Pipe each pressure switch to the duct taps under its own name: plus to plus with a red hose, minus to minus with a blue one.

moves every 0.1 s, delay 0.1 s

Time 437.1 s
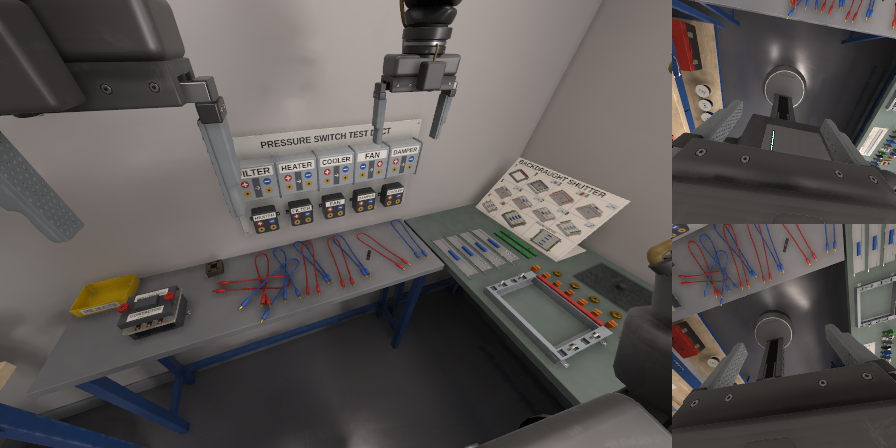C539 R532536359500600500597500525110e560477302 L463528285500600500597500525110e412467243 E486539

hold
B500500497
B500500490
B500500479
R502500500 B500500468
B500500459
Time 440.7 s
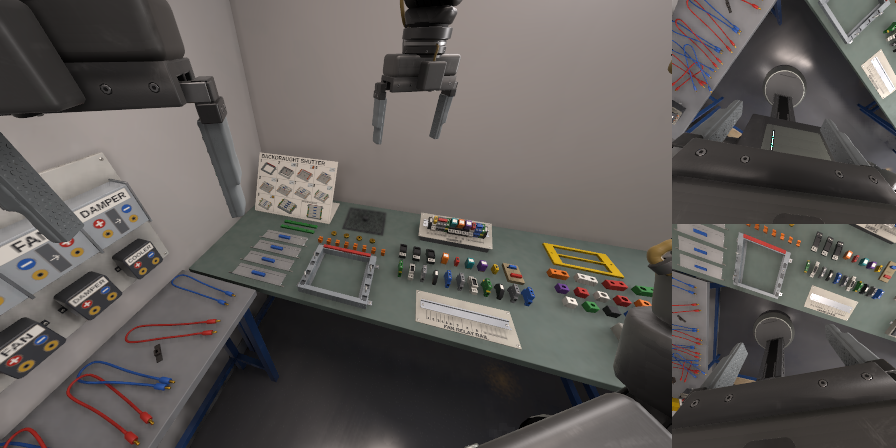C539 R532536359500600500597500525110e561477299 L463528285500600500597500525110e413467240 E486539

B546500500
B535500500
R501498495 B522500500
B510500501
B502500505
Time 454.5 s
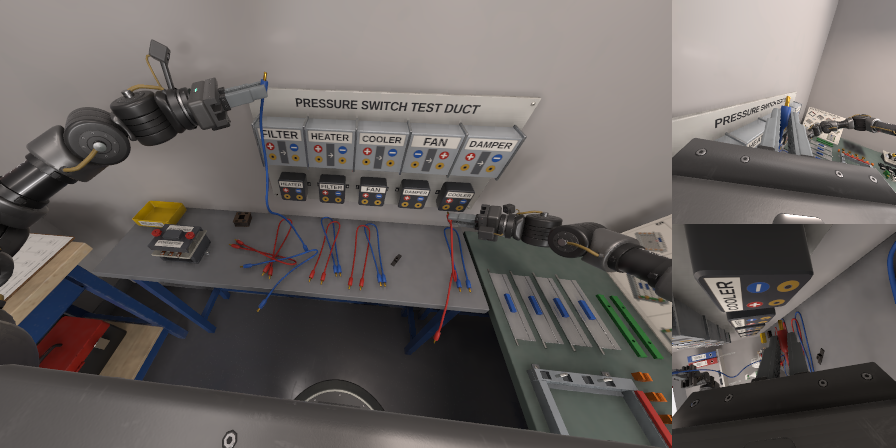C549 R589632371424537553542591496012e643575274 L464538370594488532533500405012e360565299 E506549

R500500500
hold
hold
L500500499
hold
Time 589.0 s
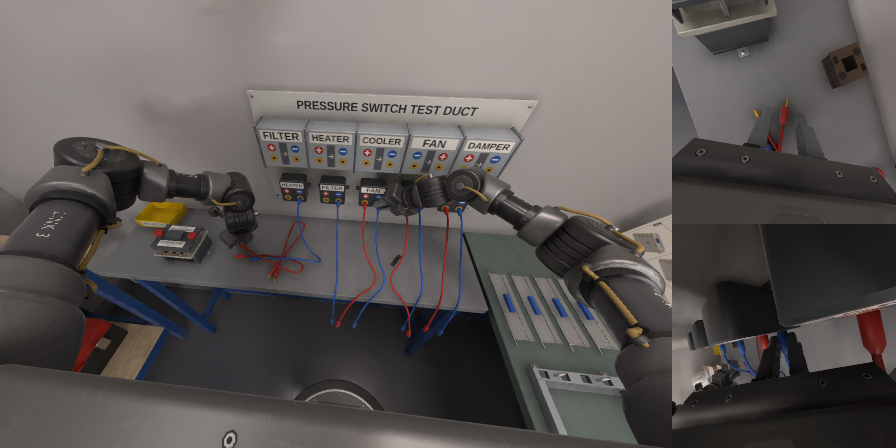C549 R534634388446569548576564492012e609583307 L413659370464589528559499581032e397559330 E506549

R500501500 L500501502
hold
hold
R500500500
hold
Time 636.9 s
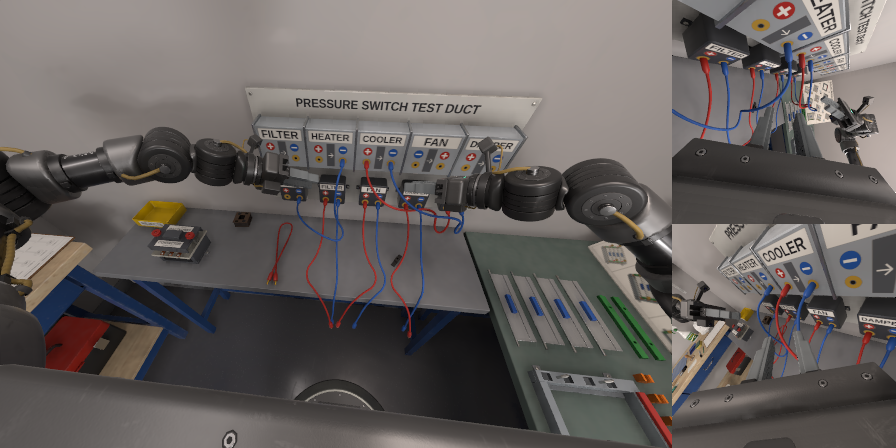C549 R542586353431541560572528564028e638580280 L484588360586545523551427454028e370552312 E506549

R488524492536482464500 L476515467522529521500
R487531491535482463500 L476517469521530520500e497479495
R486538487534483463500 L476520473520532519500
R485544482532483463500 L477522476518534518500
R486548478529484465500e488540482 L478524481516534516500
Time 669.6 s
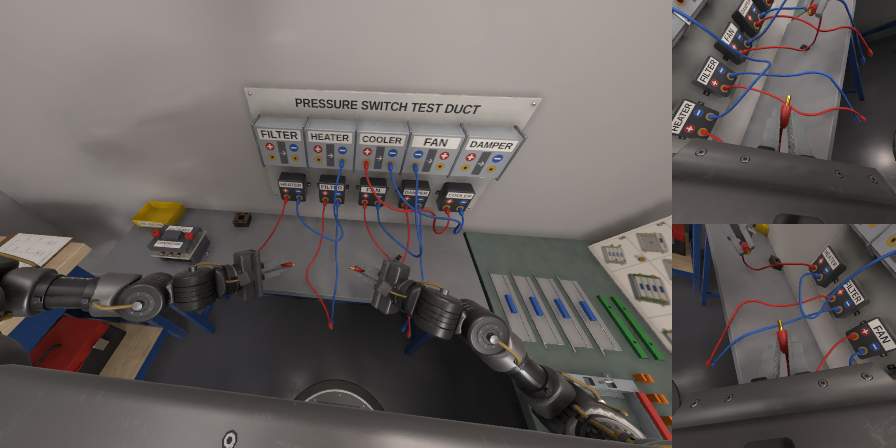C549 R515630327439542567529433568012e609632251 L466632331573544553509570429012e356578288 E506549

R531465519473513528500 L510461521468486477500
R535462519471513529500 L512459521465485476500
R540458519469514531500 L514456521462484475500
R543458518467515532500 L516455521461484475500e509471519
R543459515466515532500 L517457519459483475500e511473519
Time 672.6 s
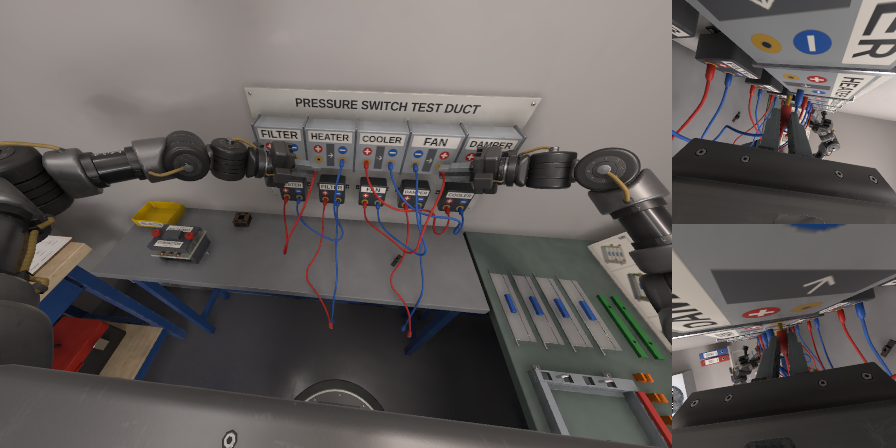C549 R569591377423538551542591496012e636581283 L486590378585538536542410495012e376554317 E506549

hold
hold
R502500511
R502500516
R503500522
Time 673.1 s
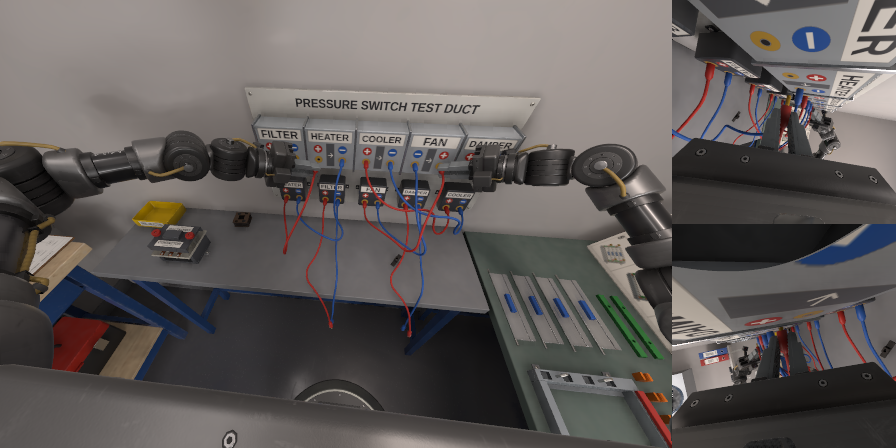C549 R569591379423538550542590496012e635580285 L486590378585538536542410495012e376554318 E506549

R503500527 L500503505499500500500
R504500528
R504500527
R504500528 L500505508
R503500526
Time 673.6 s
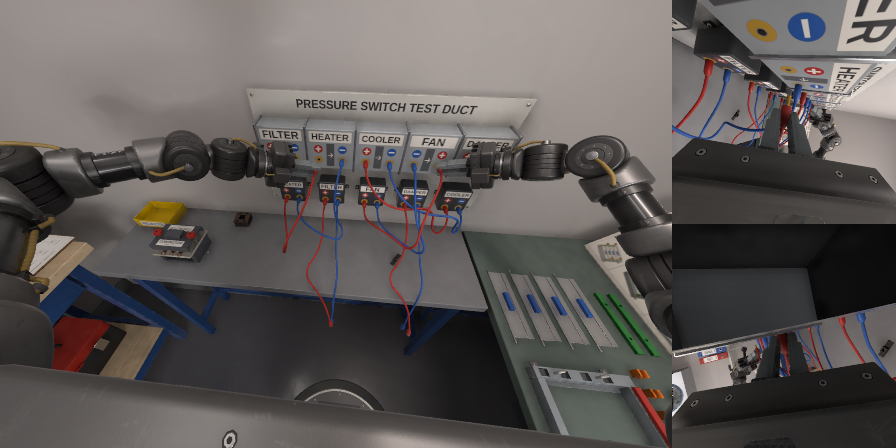C548 R569591382422540548543590496012e633578292 L486589378585538536542410495012e377554320 E506549

R502500519
R502501511
R501500505 L501505509
R501500501
R500500500
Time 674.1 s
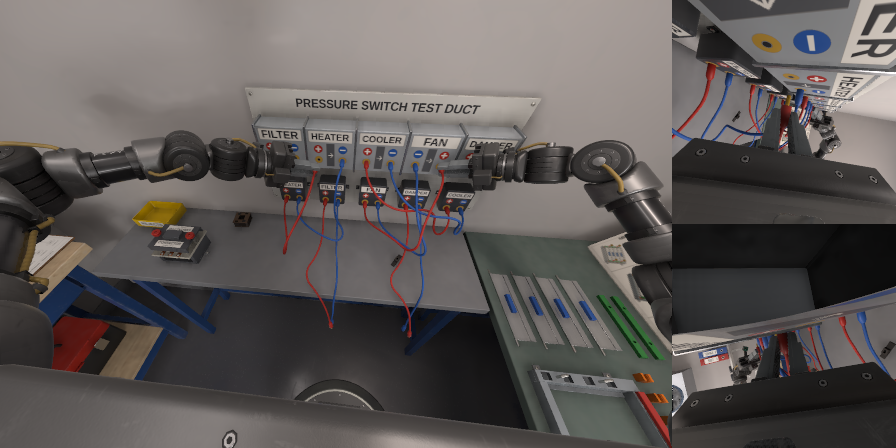C549 R569591379423539550542590496012e634580286 L486590378585538535542410495012e376554317 E506549

hold
R501500500 L501500500
hold
hold
hold
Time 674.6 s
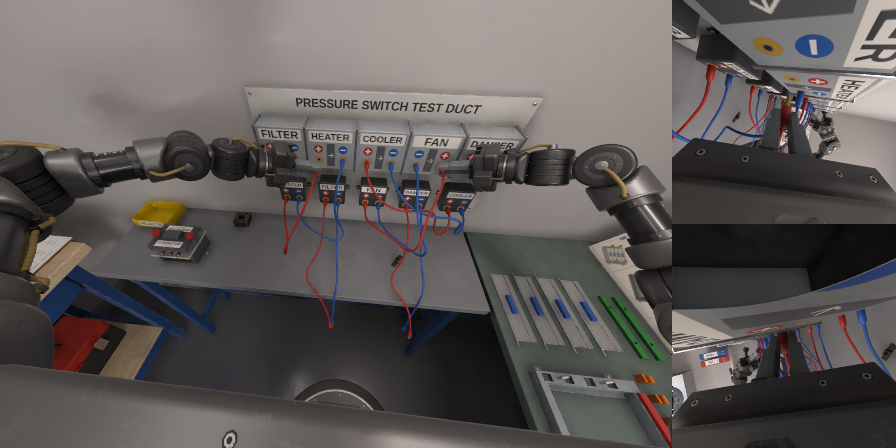C549 R569591378423538552542591496012e635581284 L487591378585538535542410496012e377554317 E506549

R501500499500501500516 L501499503
L502499507
L502500509
R501500500 L501500509
L500500507
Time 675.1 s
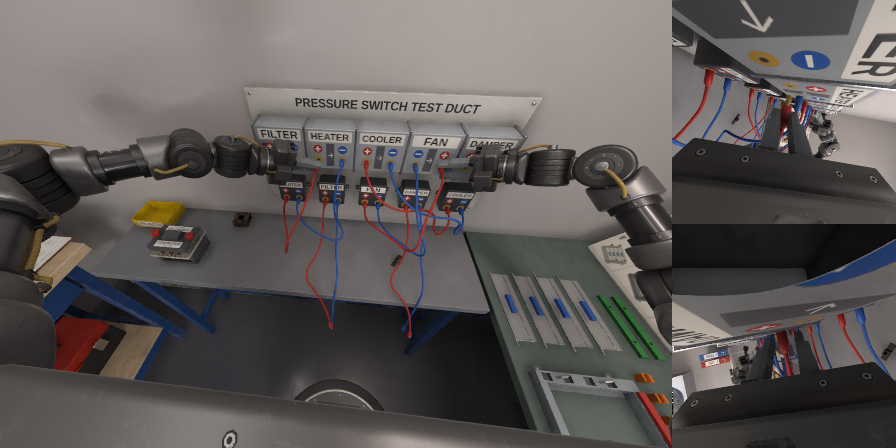C549 R569591378424538552542591496028e635581284 L487591380585538535542410496012e378554318 E506549

L500500506
L500500506
L500500507
L501500507
L502499508
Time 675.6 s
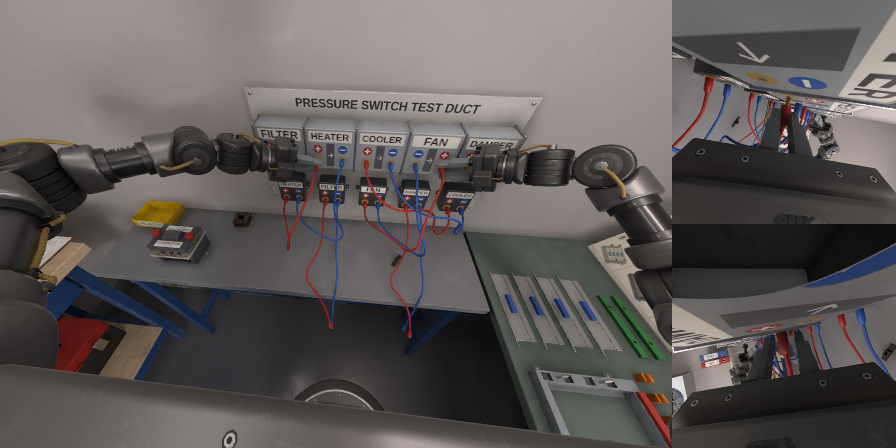C549 R569591379424538552542591496028e635581284 L487591384585538535542410496012e380554319 E506549

R500500500 L502499507
hold
hold
hold
hold
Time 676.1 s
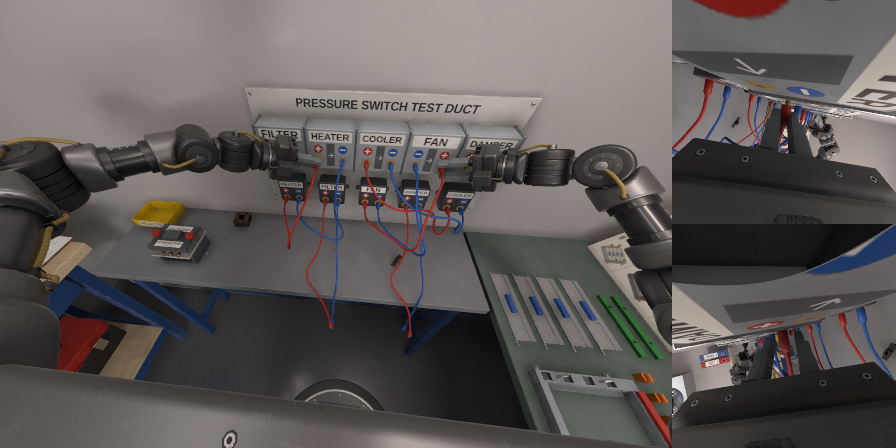C549 R569591379424538552542591496028e635581284 L487591385585539535543410496012e381554320 E506549

hold
R501501501
R502502502
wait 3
L502499509
L502499514
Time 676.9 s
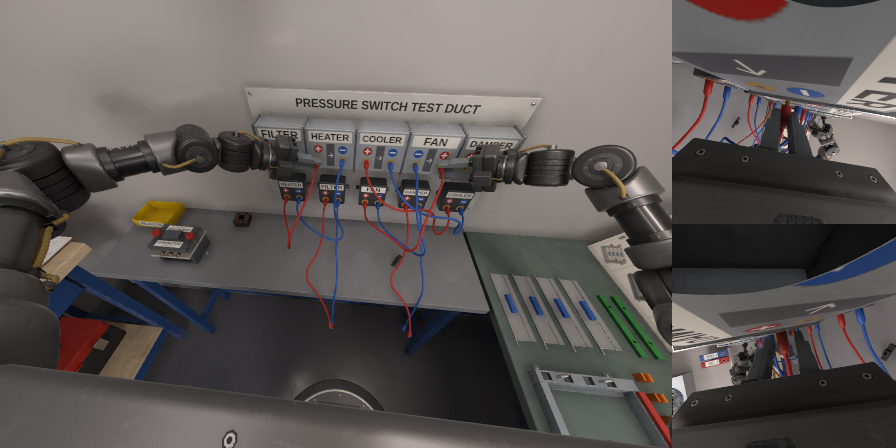C549 R570591379424538552542591496028e635581284 L487591385585539535543410496012e381554320 E506549

L503499519e510497507
L504499524
L504499526
L503499525
hold
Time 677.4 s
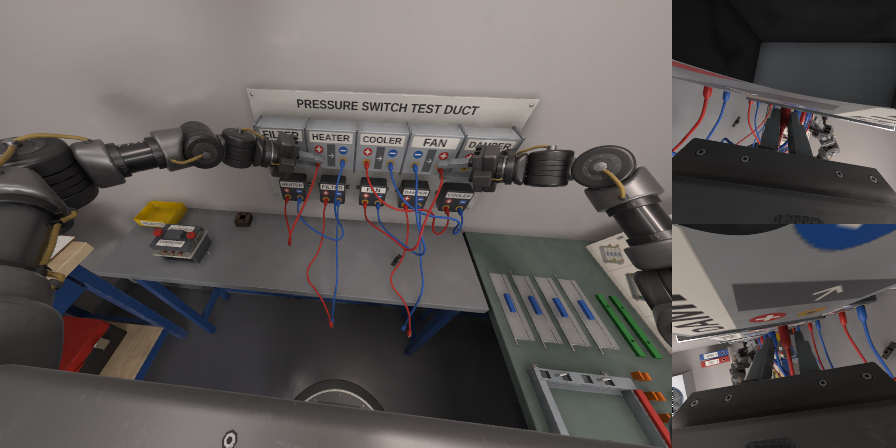C549 R570590379424538552542591496028e635581286 L488591389586540532543410496012e384554324 E506549

L503499523
L503499516
R502505508 L502499508
L501499502
L501499497
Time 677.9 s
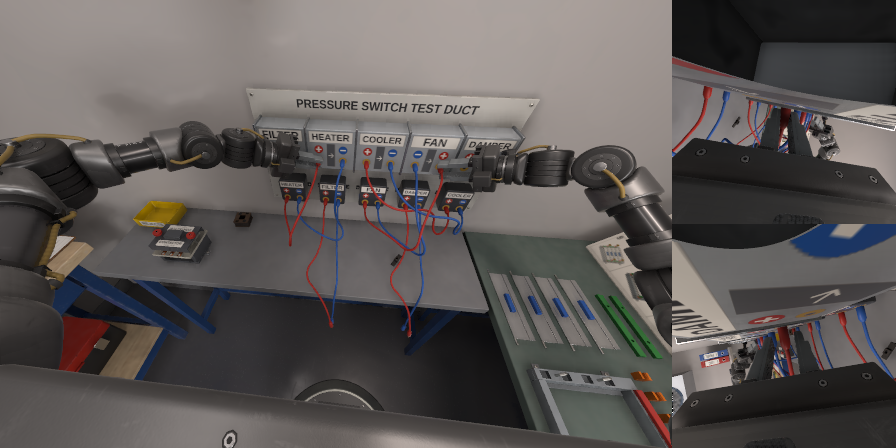C549 R570591379424538552542591496028e635581285 L488591388586539533543410496012e383554322 E506549

L501499497
L501499497
hold
R499499499 L500499497
hold
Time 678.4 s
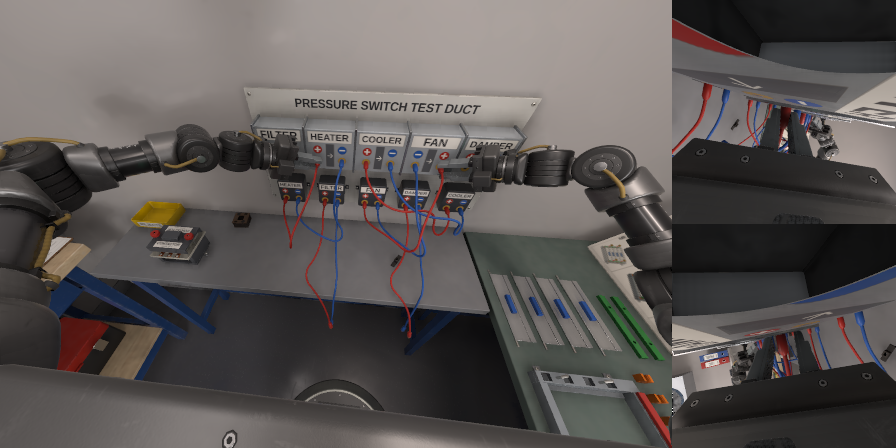C549 R570591379424538552542591496028e635581283 L487591386585538535543410496012e381554320 E506549

L500499499
hold
hold
hold
L499499498500500500516
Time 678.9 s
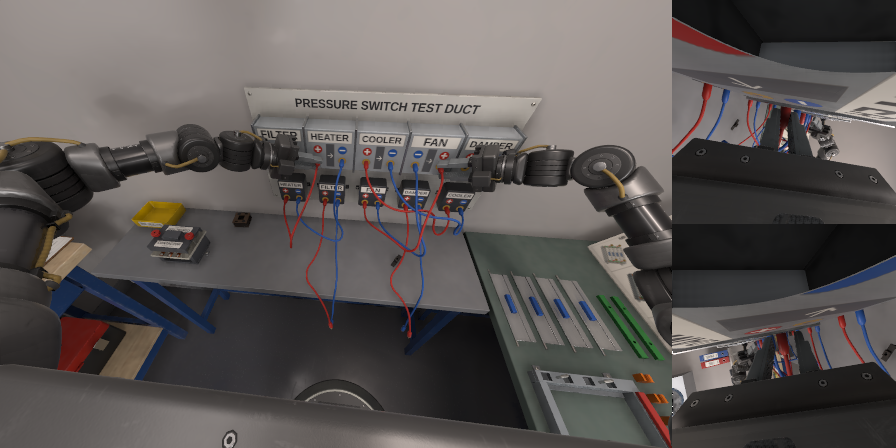C549 R569591379424538552542591496028e635581284 L487591386585538535542410496012e381554320 E506549

hold
L500499498
R500500499
R503499498 L498499498
R508497494 L493497495
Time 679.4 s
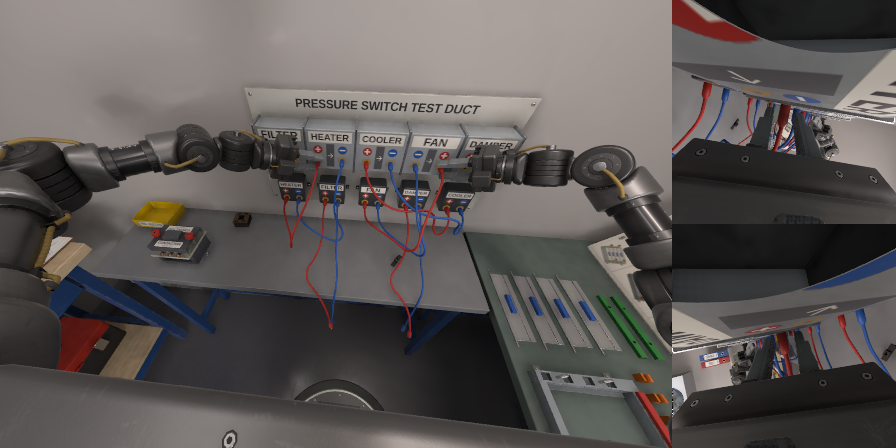C549 R569591379424538552542591496028e635581284 L487591386585538535542410496028e381554320 E506549

R513493486501499499500 L485493487502501500500
R517488472504498497500 L478487475505502502500
R517485460511497491500 L474485464513504506500
R512486454523493481500 L480486457527509513500
R506491454532489471500 L487492456538514519500e475488476
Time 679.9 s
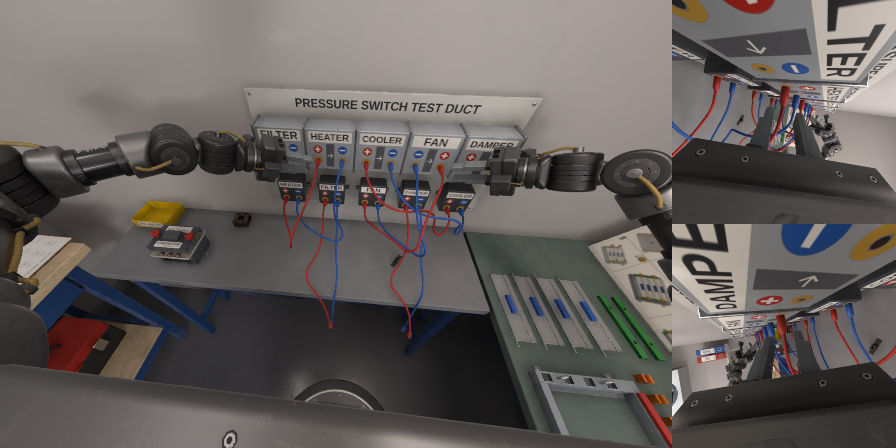C549 R576587369425539553547588502028e642579274 L479587377585538536545412487028e371552312 E506549

R502496458536486466500 L494496462544516522500e483488482
R500500465536485464500 L498501470545517524500
R500505472534484462500 L501507478544517526500
R503508479533484461508 L503511485543517526508
R506513486532483460500 L505517490544518527500
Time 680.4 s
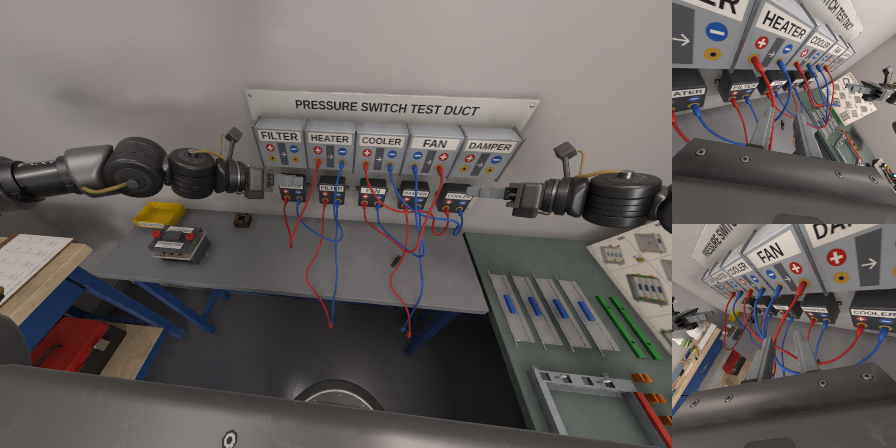C549 R577586349436545563577531556028e652573255 L476586360580541544558467425028e363549304 E506549

R508518490531483460500 L506523491543518528500
R509525493529482458500e502498491 L507530490543518529500e507513508
R508532492527482458500e503504487 L508536486541518529500
R506540489526482457500 L509544482540518529500
R503546485523482458500 L508549477537518528500
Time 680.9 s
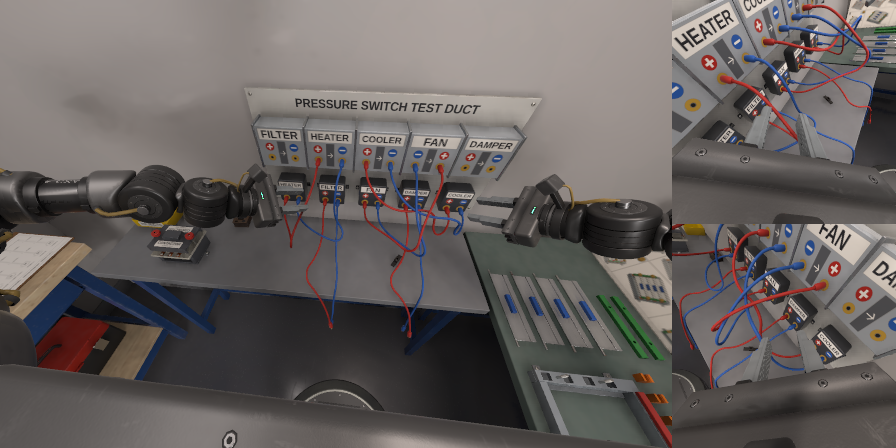C549 R581596344451551571547447570036e654571247 L479598354574543551526552419036e366554307 E506549

R500551481520483460500 L507553472534516527500
R498553479518484463500 L505553470531515525500
R495555475515484466500 L504554468529514524500e508561486
R493556473514485467500 L504553467528514524500
R490554471512486468500 L503552466526513523500
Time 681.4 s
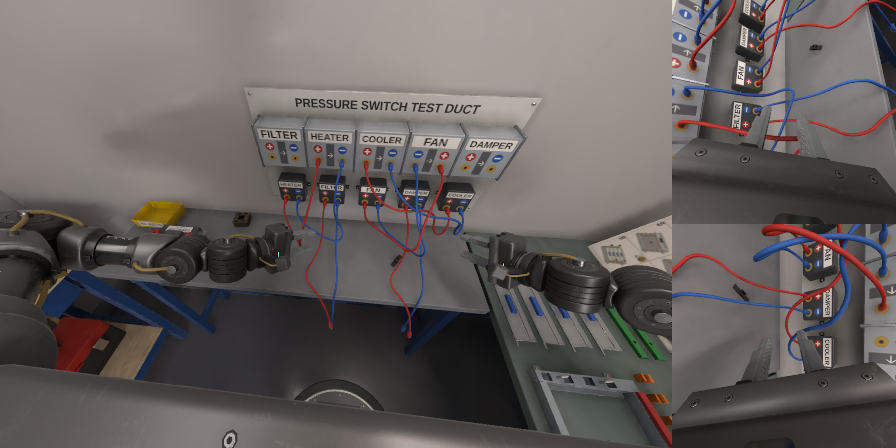C549 R581622334464554576478416549036e654580238 L482625340569545556473589462036e370580305 E506549

R488555468511487469500 L502553463526513523500
R487553467510487469500 L500551462526513523500e512559460
R486555464510486468500 L498552460526514524500e513552459
R485552462509486467500 L498552460526514525500e514545459
R484553459509485466500 L497556461526514526500e516541460
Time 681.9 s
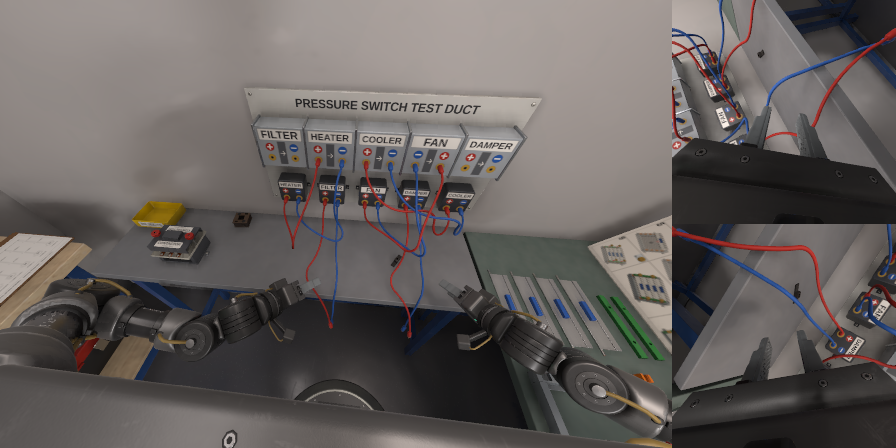C549 R575650318476556579427435523036e644602223 L483651321565546561436576511036e375610288 E506549

R482551457508484464500 L498560465526514527500e518535465
R482551458507483462500 L499566473524514526500e522531473
R482553463506483462500e453531465 L501571482521513523500e527528480
R485558473505486467500e458527479 L504574491515509517500e532526486
R489559486503490476500 L507570499508505510500e535523490
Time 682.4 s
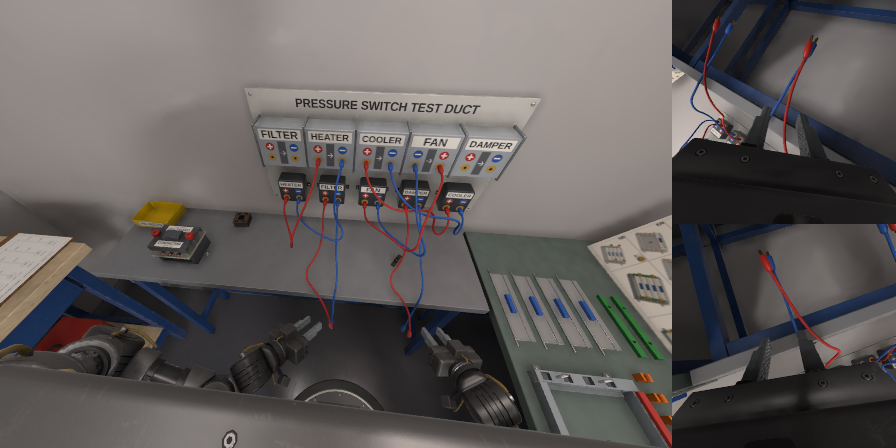C549 R566676297488557581401490493036e622622201 L482683306560546566420529553036e385627272 E506549

R493553499501495488500 L508558505e533519493
R496544507 L508545508e528515495
R498529508 L506529507e520510498
R500516505 L505516505
R500507503 L502508503
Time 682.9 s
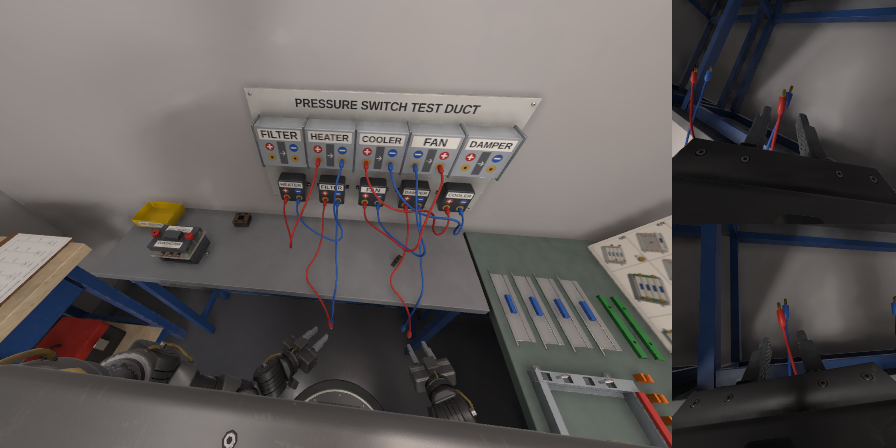C549 R563701295493556582402512484036e608631202 L486710307559546566420518558036e400636268 E506549

L501503502
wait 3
R500500500
hold
R499499500
hold
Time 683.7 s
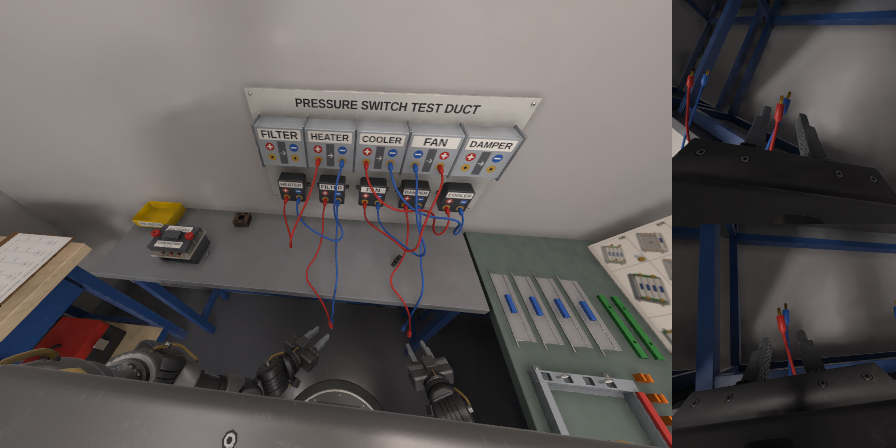C549 R563702296493557582402512484036e608632203 L487712308559547566420518558036e402637269 E506549

hold
hold
R500508509500500500485 L503497502500500499485
R501515519499500501500 L506494505
R501518524 L510495510499500499500
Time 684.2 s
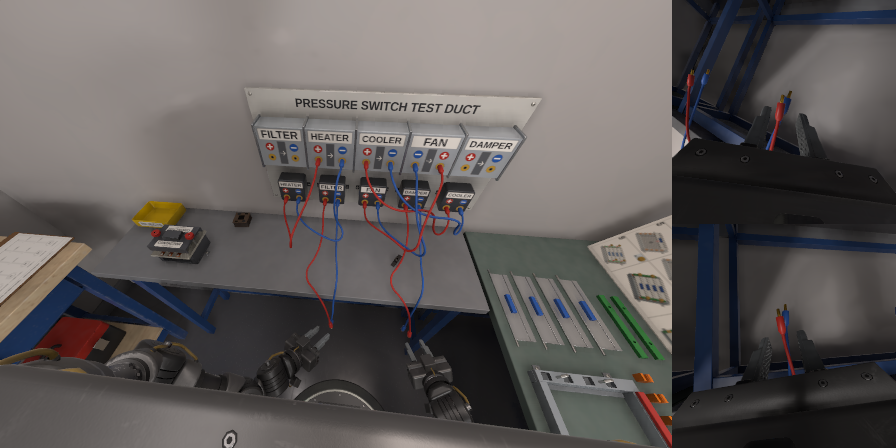C549 R562704299493557582402511484031e607632204 L488711309559546566420518558036e402637269 E506549

R500516522 L513500514499500499500
R499512517499500500500 L513504514
R499508513 L512507512
R499505506 L508506509
R499502503 L506504506
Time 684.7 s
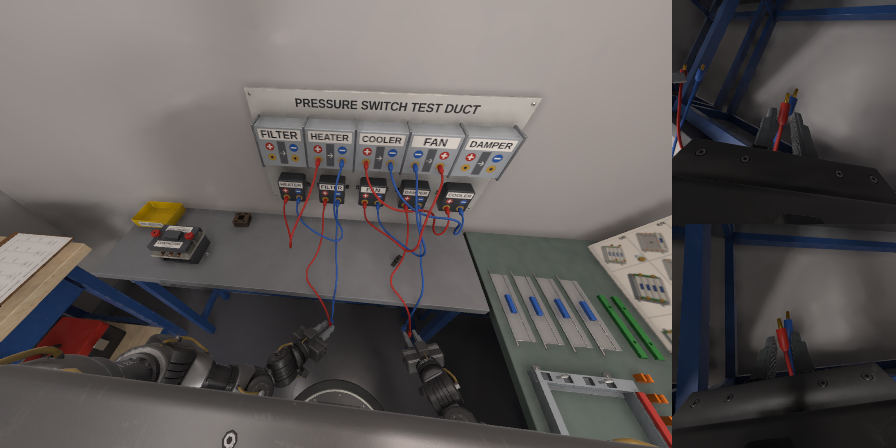C549 R562711307493558581402511484021e604636212 L494712315559546566421520558021e406638272 E506549

hold
hold
R500500500
R500500500500500500479 L500500500500500500479
hold
hold
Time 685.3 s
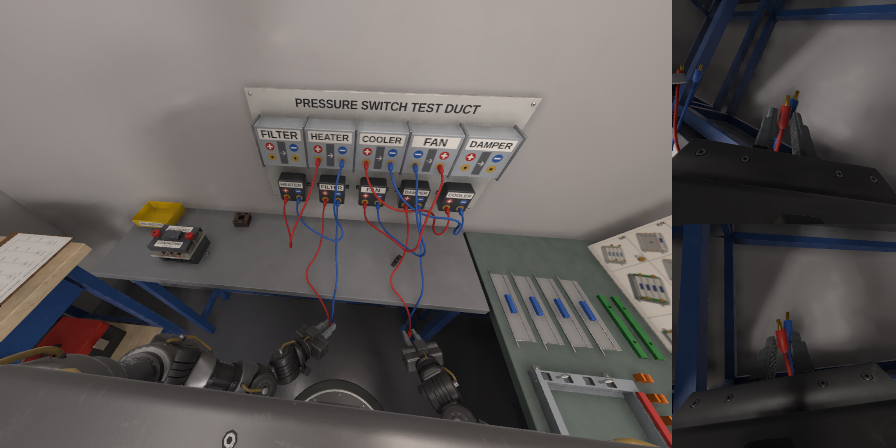C549 R562711308493558581402511484021e603637213 L494713316559546566421520558014e408638272 E506549

hold
hold
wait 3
R500493498 L499493498
R500483495500500501500 L499483496499499499500
R500468492500501503500 L499468493498498498500
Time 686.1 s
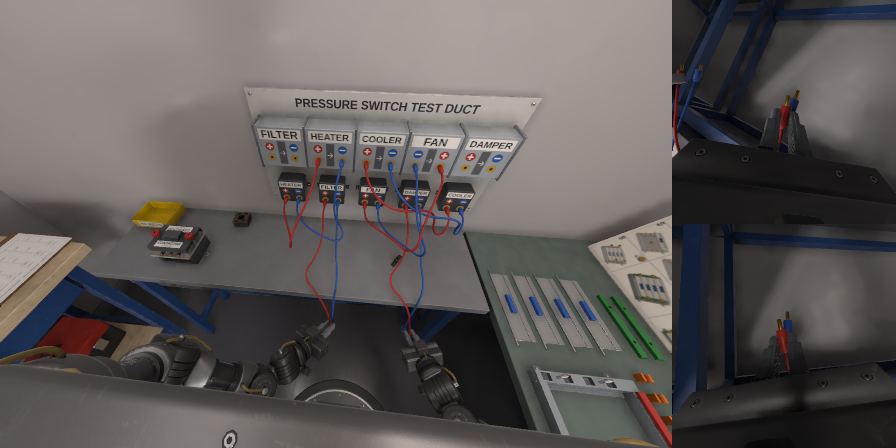C549 R562710308493558581402511484012e604636213 L494712315559546566421520558012e408638272 E506549

R500454490500503506500 L499454490496497495500
R500441489498508516500 L498440488491494488500e469484506
R500432490497513527500 L497430489484491481500
R501432496495516536500 L497427493478487476500
R503438503494519541500 L497428498474485472500
